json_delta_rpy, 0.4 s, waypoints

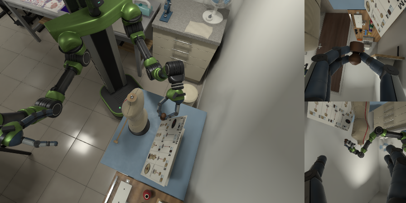R 554 -486 1328, 23 85 -47, -97 22 -9, 126, tips 0 -73 146, 12 72 147, -12 71 147. L 762 -63 1199, 24 -80 -56, 94 33 -6, 17, tips 0 17 144, 12 -18 146, -12 -17 146. Base. Camera 928 -276 1921, -33 27 -91, 62 79 1

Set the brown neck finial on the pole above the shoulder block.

{"right": {"position": {"x": 0.1, "y": -0.1, "z": 0.0}, "thumb": {"thumb_x": 0.0, "thumb_y": 0.1, "thumb_z": 0.0}, "index": {"index_x": 0.0, "index_y": 0.7, "index_z": 0.0}, "middle": {"middle_x": 0.0, "middle_y": 0.3, "middle_z": -0.1}}, "left": {"position": {"x": -100.2, "y": -49.8, "z": 79.8}, "rotation": {"roll": 0.8, "pitch": -0.5, "yaw": -12.9}, "grip": 0.02, "thumb": {"thumb_x": 0.0, "thumb_y": -19.1, "thumb_z": -8.0}, "index": {"index_x": 0.0, "index_y": 18.7, "index_z": -7.4}, "middle": {"middle_x": 0.0, "middle_y": 16.8, "middle_z": -6.4}}, "base": {"forward": 0.0, "left": -0.2, "turn_left": 0.0}}
